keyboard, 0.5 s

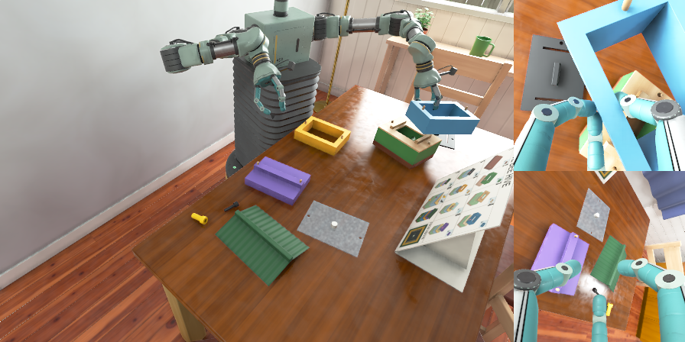R 81 530 894, 33 64 -69, -60 -42 -68, 50, tips 0 -33 146, 28 17 146, -28 17 146. L 730 626 1099, 39 87 -31, 13 -38 -92, 16, tips 0 25 146, 8 -8 142, -6 -10 142. Base. Camera 807, 2 68 74, 100 -3 0

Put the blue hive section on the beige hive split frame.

L> a7 f4 s9 e21 l1 x15
